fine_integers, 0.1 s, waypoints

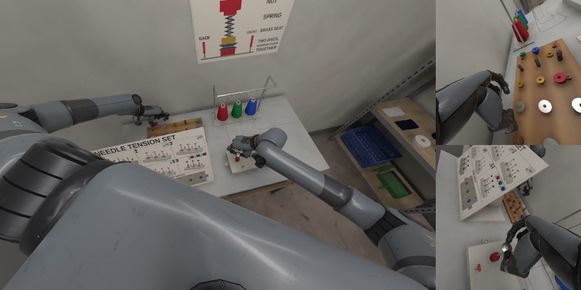R 416 44 108, 0 -1 -100, 16 99 -1, 8, tips 17 28 108, 25 61 109, 6 44 68, -13 42 60. L 461 514 64, 0 0 -100, -91 42 0, 20, tips 17 -21 107, 26 -71 109, 6 -44 74, -13 -40 67. Base. Head 22 62. Camera 110 24 742, 44 17 -88, 37 -93 0
41576,4377,10771,2505,31275,-131,807,1745,2791,10777,2519,6077,10937,560,4418,6793,-1338,4166,5981,46125,51383,6449,16975,-26422,61,1982,1704,-2117,10749,2618,-7116,10904,560,-4383,7437,-1309,-4011,6669,0,0,0,3796,10827

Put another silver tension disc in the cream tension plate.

41836,4266,10771,2506,31276,-131,0,1810,3058,10642,2530,5665,10747,560,4418,6786,-1322,4054,5973,46125,51383,5449,16971,-26310,37,2022,1702,-2076,10744,2648,-7168,10902,560,-4393,7383,-1322,-4040,6617,10,0,-2,3793,10824
